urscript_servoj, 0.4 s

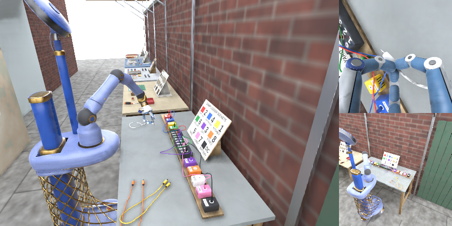R joints -45 48 6 87 -41 64 -38, 478 283 923, 28 -47 -84, -29 79 -54, 1, tips 0 -8 130, 9 2 133, -8 2 133. Torso joints 577. Base. Camera 344 -1199 1618, 17 91 -38, 98 -19 -2
servoj([-0.7854, 0.8356, 0.1050, 1.5197, -0.7097, 1.1118, -0.6583])
rq_move(253)
set_thumb([0.000, -0.008, 0.130])
set_index([0.009, 0.002, 0.133])
set_middle([-0.008, 0.002, 0.133])
set_torso([0.577])
set_base([0.000, 0.000, 0.0000])

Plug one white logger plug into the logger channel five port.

servoj([-0.7176, 0.5591, 0.0269, 1.7893, -0.7370, 0.8431, -0.4047])
rq_move(255)
set_thumb([0.000, 0.000, 0.124])
set_index([-0.011, -0.006, 0.117])
set_middle([0.011, -0.006, 0.118])
